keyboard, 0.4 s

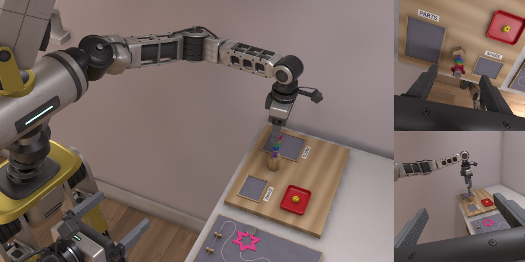R -147 760 593, 60 8 80, 80 -5 -59, 110. L 232 941 1020, 0 100 0, -37 1 -93, 70. Base. Camera 1118, 0 68 73, 100 0 0

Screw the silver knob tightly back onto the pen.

L> a43 r49 w1 l16
